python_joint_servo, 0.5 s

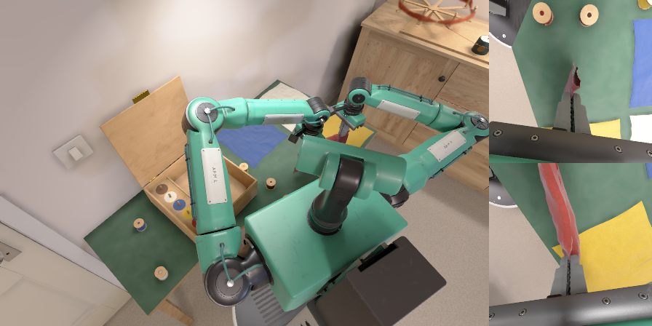R joints 26 89 -13 133 99 -100 -45, 369 -411 171, -1 1 -100, 100 -1 -1, 2. L joints 115 -14 -100 93 -66 74 12, 366 -226 173, 0 0 -100, 100 1 0, 2. Torso joints 538. Base. Camera -95 275 1019, 51 -27 -82, -49 -87 -2
right.servo_j([0.449, 1.551, -0.230, 2.324, 1.720, -1.738, -0.792])
right.gripper.move(0.002)
left.servo_j([2.011, -0.253, -1.739, 1.623, -1.151, 1.289, 0.214])
left.gripper.move(0.002)
torso.move(0.538)
base.move(0.000, 0.000, 0.000)

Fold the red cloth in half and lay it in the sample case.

right.servo_j([0.775, 1.540, -0.555, 2.314, 1.715, -1.745, -0.789])
right.gripper.move(0.001)
left.servo_j([2.013, -0.253, -1.740, 1.622, -1.148, 1.289, 0.212])
